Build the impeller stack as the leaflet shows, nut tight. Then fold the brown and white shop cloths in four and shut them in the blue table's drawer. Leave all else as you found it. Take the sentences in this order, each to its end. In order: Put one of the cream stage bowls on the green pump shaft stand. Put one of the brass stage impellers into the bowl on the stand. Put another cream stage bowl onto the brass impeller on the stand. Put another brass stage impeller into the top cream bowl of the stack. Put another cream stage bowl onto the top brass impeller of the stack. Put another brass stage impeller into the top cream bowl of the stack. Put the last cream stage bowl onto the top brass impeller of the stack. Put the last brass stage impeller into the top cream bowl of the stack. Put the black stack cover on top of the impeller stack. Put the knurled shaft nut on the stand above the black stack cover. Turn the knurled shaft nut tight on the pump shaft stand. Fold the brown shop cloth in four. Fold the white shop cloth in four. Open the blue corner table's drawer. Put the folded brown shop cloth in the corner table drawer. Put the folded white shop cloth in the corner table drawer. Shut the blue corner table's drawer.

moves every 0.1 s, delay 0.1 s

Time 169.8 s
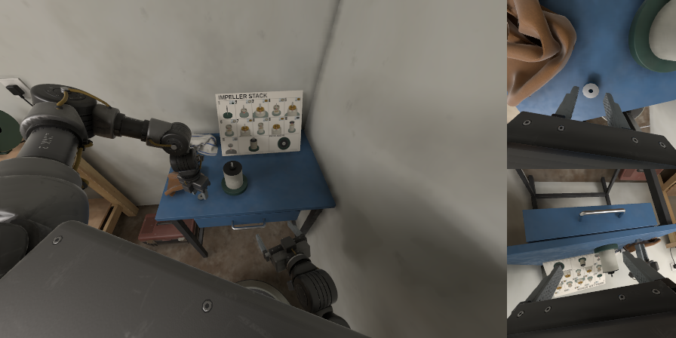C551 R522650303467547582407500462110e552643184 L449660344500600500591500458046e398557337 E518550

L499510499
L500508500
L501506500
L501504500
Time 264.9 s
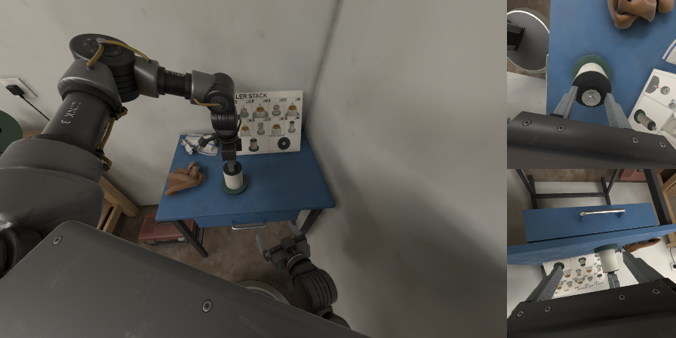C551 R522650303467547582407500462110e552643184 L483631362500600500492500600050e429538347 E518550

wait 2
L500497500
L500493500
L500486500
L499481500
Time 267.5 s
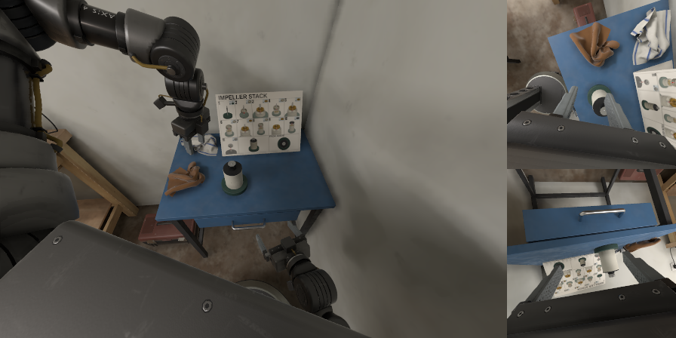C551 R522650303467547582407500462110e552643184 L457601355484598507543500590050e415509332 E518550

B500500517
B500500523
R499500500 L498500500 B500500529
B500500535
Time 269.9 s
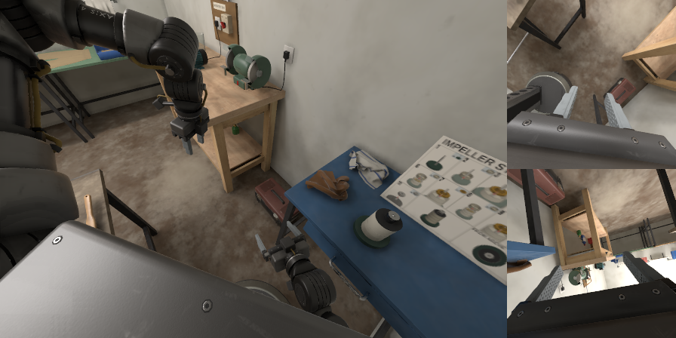C551 R522650303467547582407500462110e552643184 L456601355484598507543500590050e414509332 E518550

B500500585
B500500584
B500500583
B500500580
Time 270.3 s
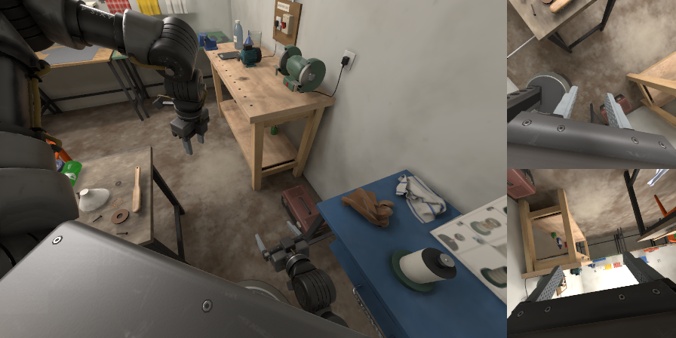C551 R521650303467547582407500462110e552643184 L456601355484598507543500590050e414509332 E518550

B500500576
B500500574
B500500571
B500500566
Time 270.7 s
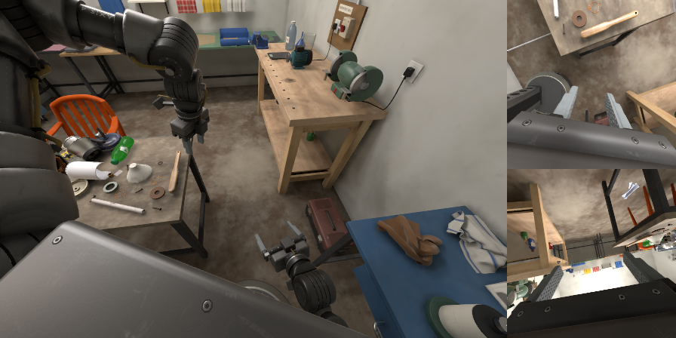C551 R521650303467547582407500462110e552643184 L456601355484598507543500590050e414509332 E518550

B500500563
L501499500 B500500557
B500500552
B500500548
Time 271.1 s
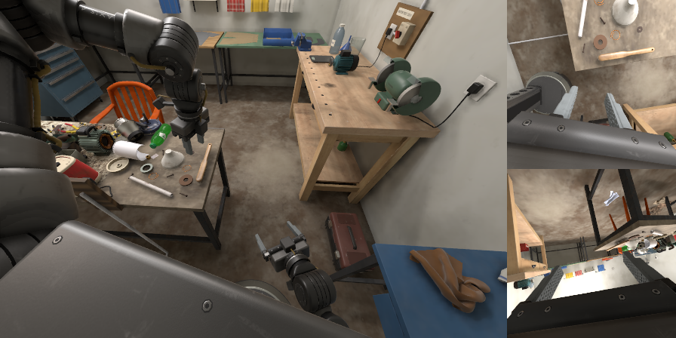C551 R522650303467547582407500462110e552643184 L456601355484598507543500590050e414509332 E518550

R501499500 B500500544
B500500539
R501500500 B500500532
L501500500 B500500527
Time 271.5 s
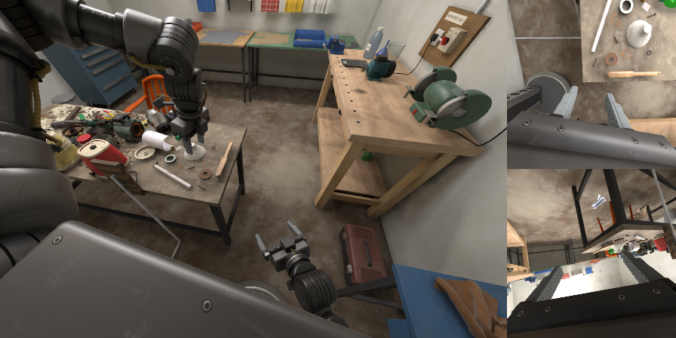C551 R522650303467547582407500462110e552643184 L456601355484598507543500590050e414509332 E518550

B500500522
B500500516
R501500499 L501500500 B500500509
hold
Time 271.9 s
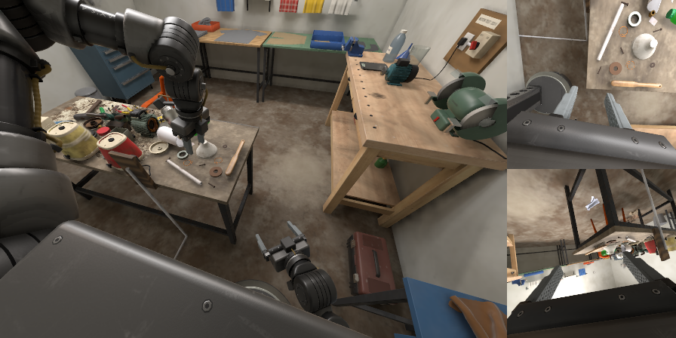C551 R522650303467547582407500462110e552643184 L456601355484598507543500590050e414509332 E518550

B504500498
B512500491
B522500484
B530499477
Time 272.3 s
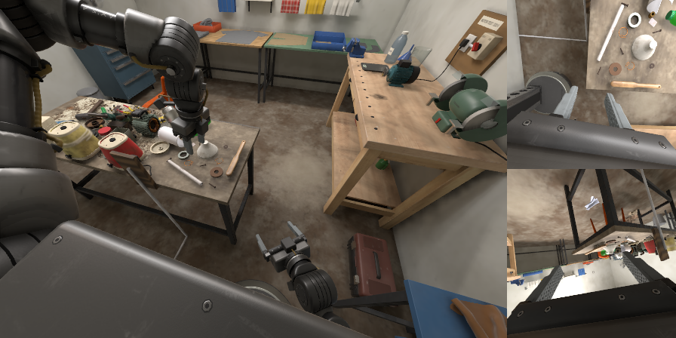C550 R522650303467547582407500462110e553643185 L457601355484598508543500590050e415509334 E518550

R501501503 L502502504 B539499471
B546499467
L502500501 B553498463
B557498458
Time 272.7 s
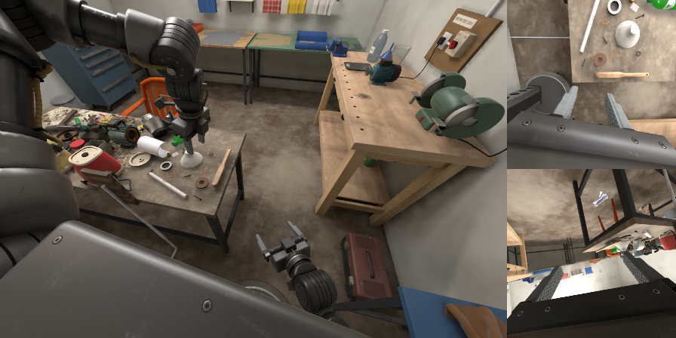C551 R522650303467547582407500462110e553643184 L457601355484598508543500590050e415509333 E518550

R501500500 B563497454
B566497452
B570497450
B571497450
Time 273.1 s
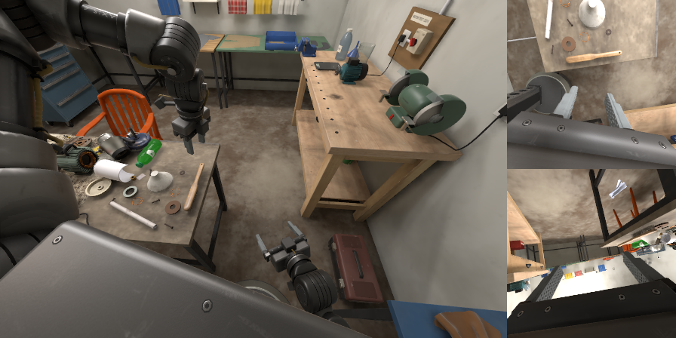C551 R522650303467547582407500462110e553643186 L457601355484598507543500590050e418509337 E518550

B573497448
B571497449
B570497449
B566497452
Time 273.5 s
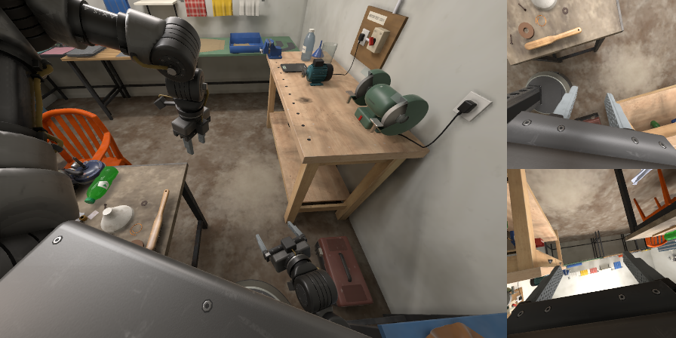C551 R522650303467547582407500462110e553643183 L457601355484598507543500590050e415509332 E518550

B562497456
B557497459
B550498464
B544498470
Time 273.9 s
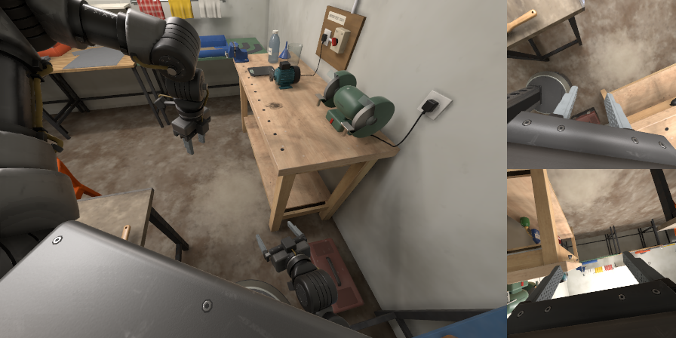C551 R522650303467547582407500462110e553643183 L457601355484598507543501590050e415509332 E518550

B537499475
B528499481
L499499498 B519499487
R498499498 B511499492
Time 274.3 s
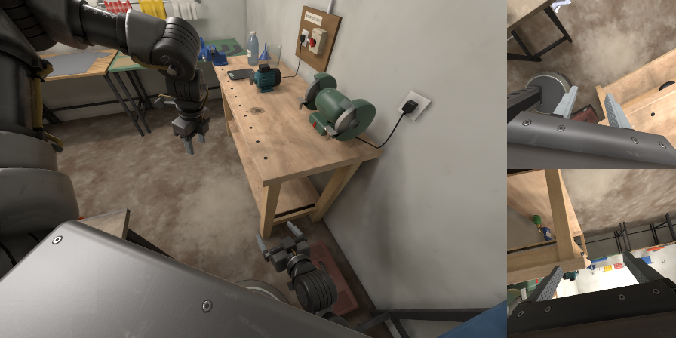C551 R522650302467547582407500462110e552643183 L457601355484598507543501590050e415509333 E518550

hold
hold
B501499498
L500500500 B503499496
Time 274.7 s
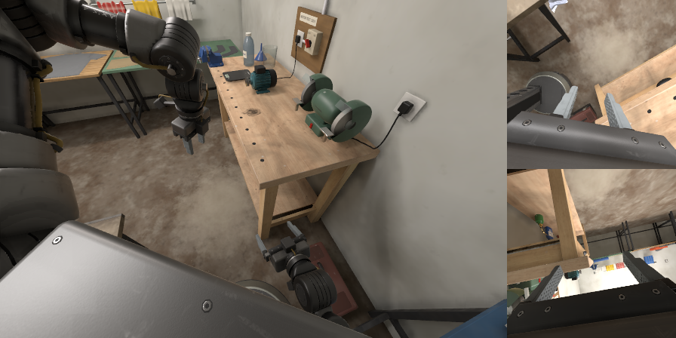C551 R522650303467547582407500462110e552643184 L457601355484598507543500590050e414509333 E518550

B504499496
B504499497
B505499496
B506499495
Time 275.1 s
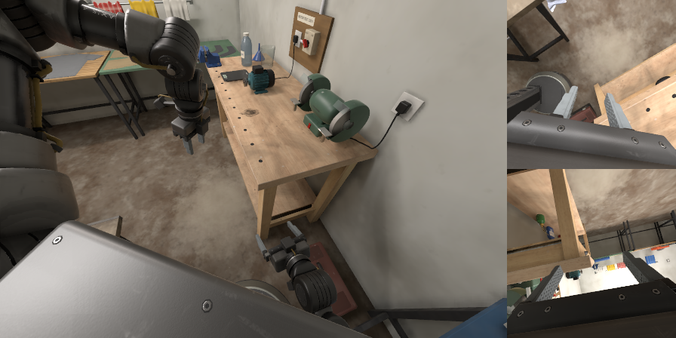C551 R522650303467547582407500462110e552643183 L456601355484598507543500590050e414509332 E518550

B507499495
B508499496
B509499495
B509499495
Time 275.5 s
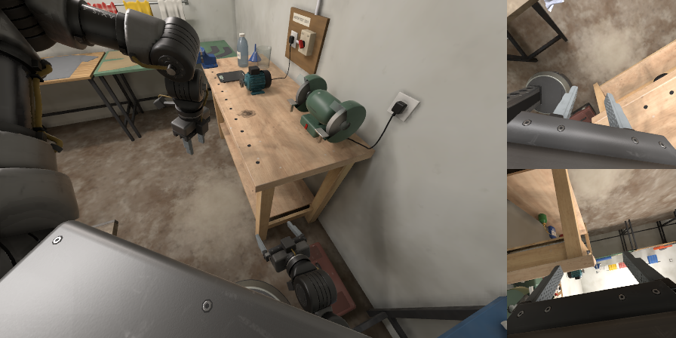C551 R522650303467547582407500462110e552643184 L457601355484598507543500590050e414509333 E518550

B509499495
B510499494
B510499494
B511499494
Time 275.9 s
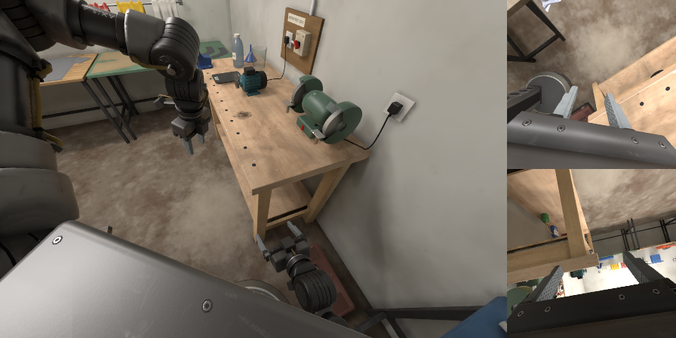C551 R522650303467547582407500462110e552643184 L457601355484598507543500590050e414509333 E518550

B511499493
B511499493
B511499493
B511499494
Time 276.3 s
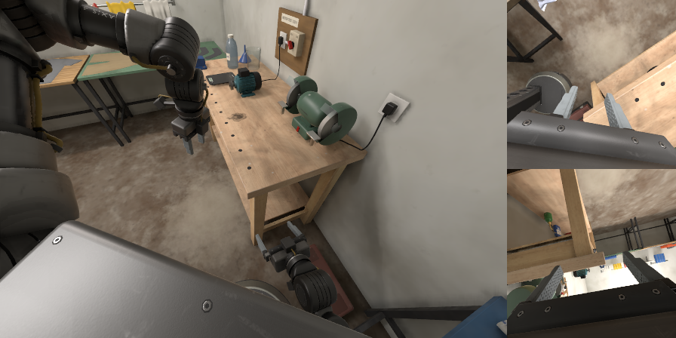C551 R522650303467547582407500462110e552643184 L457601355484598507543500590050e415509333 E518550

B511499494
B510499494
B510499494
B510499494
